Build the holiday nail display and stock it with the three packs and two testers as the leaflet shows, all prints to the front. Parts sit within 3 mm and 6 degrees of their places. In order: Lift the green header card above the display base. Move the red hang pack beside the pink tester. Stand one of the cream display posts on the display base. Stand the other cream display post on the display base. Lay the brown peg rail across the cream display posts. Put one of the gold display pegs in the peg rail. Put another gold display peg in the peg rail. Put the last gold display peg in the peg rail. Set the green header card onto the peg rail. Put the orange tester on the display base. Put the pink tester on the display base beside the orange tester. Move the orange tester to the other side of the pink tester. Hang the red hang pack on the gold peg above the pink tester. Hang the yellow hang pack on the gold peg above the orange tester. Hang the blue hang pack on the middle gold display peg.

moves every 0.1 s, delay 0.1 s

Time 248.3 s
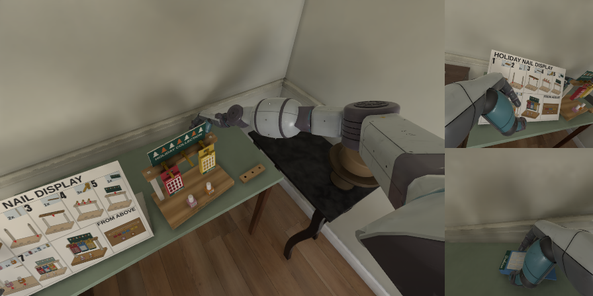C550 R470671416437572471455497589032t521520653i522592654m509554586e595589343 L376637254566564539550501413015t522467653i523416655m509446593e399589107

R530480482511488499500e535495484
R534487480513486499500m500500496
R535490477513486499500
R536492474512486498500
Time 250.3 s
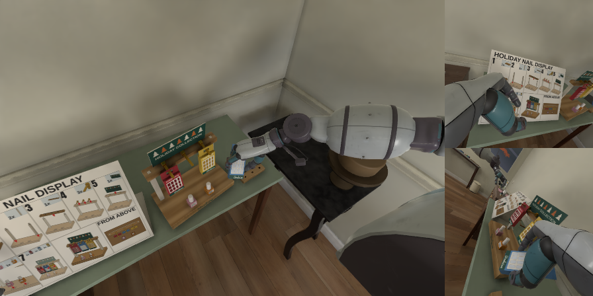C550 R516651354469595509405470488033t521520653i522592655m509555578e650568308 L376637254566564539550501413015t522467653i523416655m509446593e399590108

R486498466513487497500e499500501
R484497467513487497500e497502503
R482496469513487497500
R480496470513487497500
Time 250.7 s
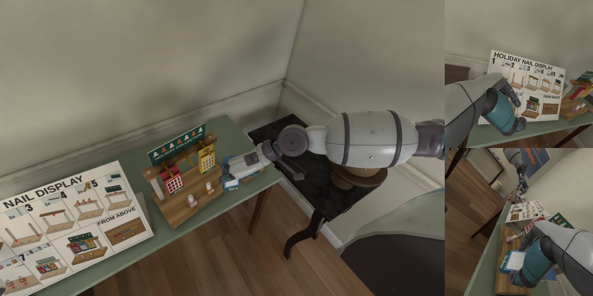C550 R509651340470593522409479464033t522520653i522592654m509555578e649567308 L376637255566564539550501413015t522467653i523416655m509446593e399590108

R475492473513487497500
R470489476513487497500
R466487483512488497500
R466488491510489497500
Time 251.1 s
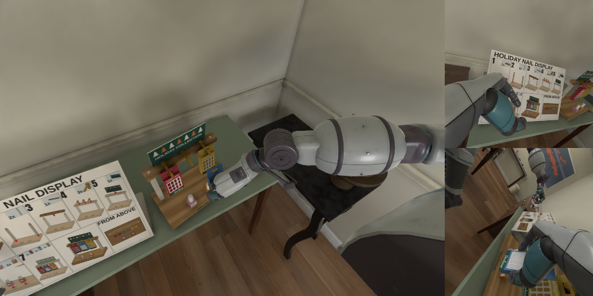C550 R498647330469589534417492444033t522520653i522592654m509555578e644573313 L376637254566565539550501413015t522467653i523416655m509446593e399590108

R472492503505493498500
R481497511
R491500510500500500500
hold
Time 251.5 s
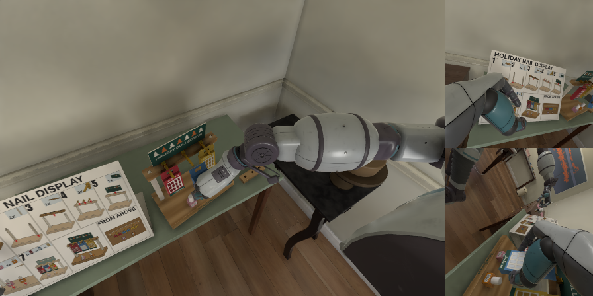C550 R487644331468587537422498437033t522520653i522592654m509555578e635581320 L376637254566564539550501413015t522467653i523416655m509446593e399590108

R500499500
hold
hold
hold
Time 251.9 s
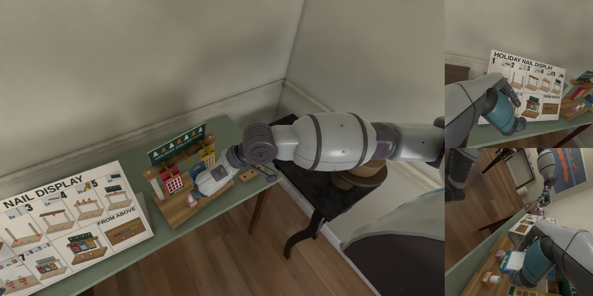C550 R487644332468587538422498437033t522520653i522592654m509555578e633582321 L376637254566564539550501413015t522467653i523416655m509446593e399590108

hold
hold
R496501502500499502500t500512498
R491502505500498503500
R489501508500499502500
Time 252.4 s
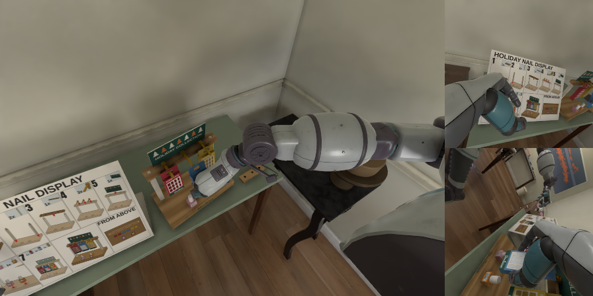C550 R486644332466586538422497437033t522520653i522592654m509555578e633582321 L376637254566564539550501413015t522467653i523416655m509446593e399590108

R490499510
R491498511e492500508
R492499510
R493499508
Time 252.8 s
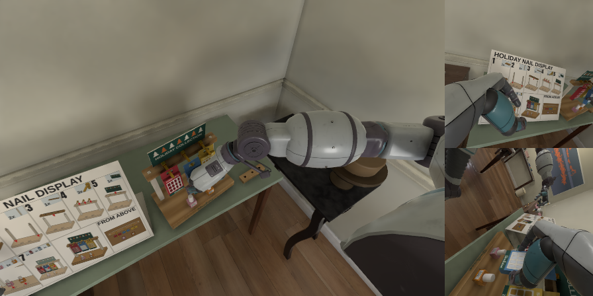C550 R482644336465586537423496436033t522520653i522592654m509555578e630583324 L376637254566565539550501413015t522467653i523416655m509446593e399590108

R495500507
hold
R499500501
hold
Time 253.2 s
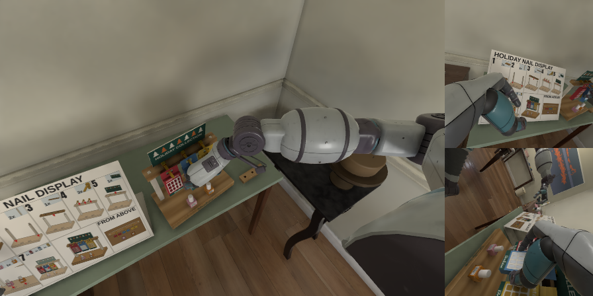C550 R480644339465586537423496436033t522520653i522592654m509555578e628584325 L376637254566565539550501413015t522467653i523416655m509446593e399590108

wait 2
R500501500t499510499i501489499
R499503499499501501500t499509499i501491499
Rt500508499i501492499
R500501500500500500500t500507500
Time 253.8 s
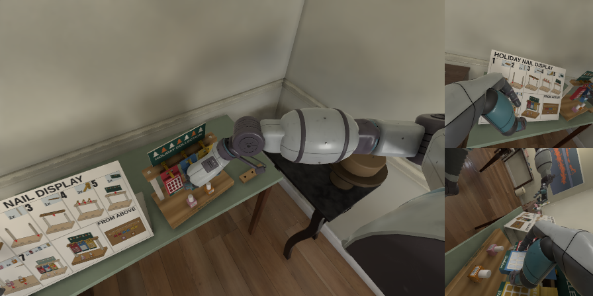C550 R479644339464586537423495437034t521520653i522592655m509555578e627584325 L376637254566564539550501413015t522467653i523416655m509446593e399590108

Ri501493499m500500501
Rt501506500
Ri501494499m500500502
hold
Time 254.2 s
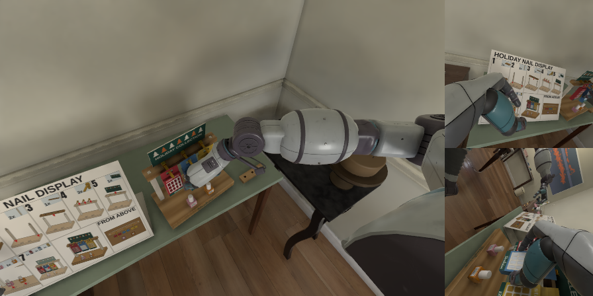C550 R479645339464586537423495437034t521519654i522592655m509555579e627584325 L376637254566564539550501413015t522467653i523416655m509446593e399590108

Rm500500502
Ri500495499
hold
R500499500499501499500
R499499500498501498500
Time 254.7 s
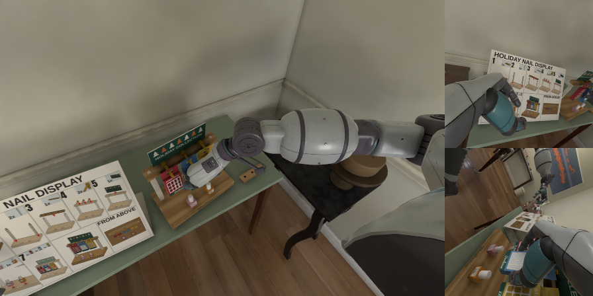C550 R479645339464586537423495437035t521519654i522593654m509555581e627584325 L376637254566564539550501413015t522467653i523416655m509446593e399590108

R499500500
Rt500506499m500499501
R500501500499501500500
hold
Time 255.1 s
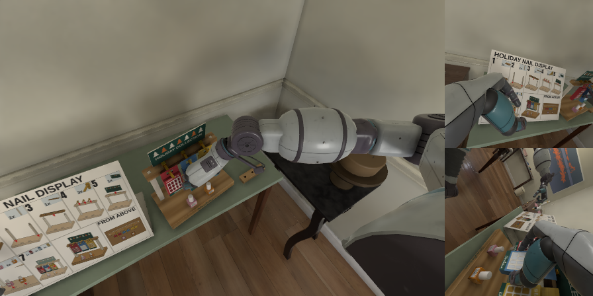C550 R479644339466587536422495438034t521519654i522593654m509555582e627585326 L376637254566564539550501413015t522467653i523416655m509446593e399590108

R500501500500500500500
hold
hold
hold
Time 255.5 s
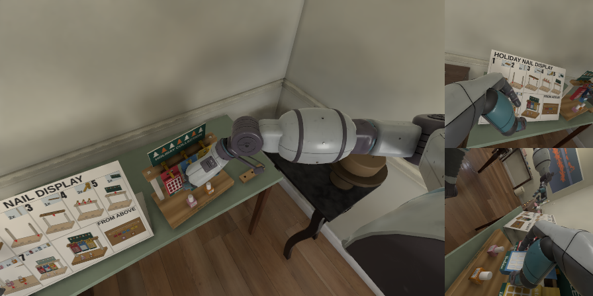C550 R479645339466587536422495438034t521519653i522593654m509554582e626585326 L376637254566564539550501413015t522467653i523416655m509446593e399590108

Rt500503500i500497500
Rt499500500i500499500
Rt500499500i500501500
hold
Rt500499500i500501500
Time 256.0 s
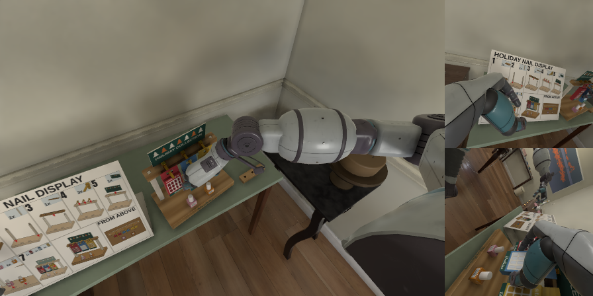C550 R479645339466587536422495438036t521518653i521594654m509554582e626585326 L376637254566564539550501413015t522467653i523416655m509446593e399590108

Rt500499500i500501500
Rt500495500i500506500
Rt501494500i500508500m500500505
Rt501496500m500500507
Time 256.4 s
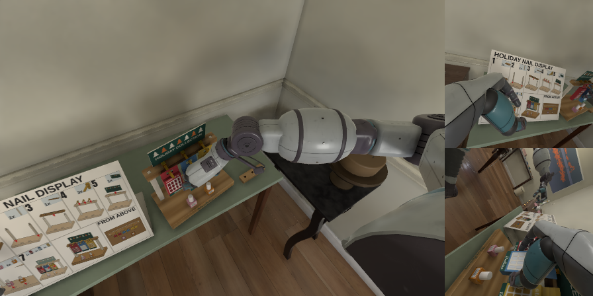C550 R479645339466587536422495438039t521516653i521596654m509554582e626585326 L376637254566564539550501413015t522467653i523416655m509446593e399590108

Rm500500507
Rm500500505
Rt500501500m500500504
hold
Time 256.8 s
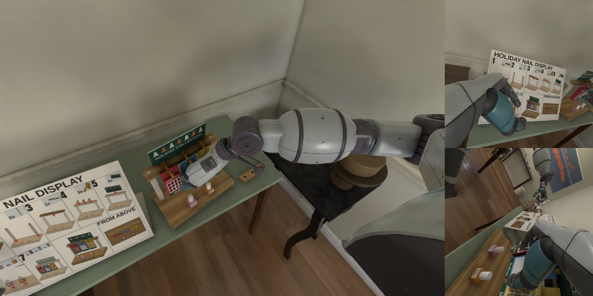C550 R479645339466587536422495438046t522512653i521602654m509554590e626585326 L376637254566564539550501413015t522467653i523416655m509446593e399590108

hold
hold
hold
R502496498
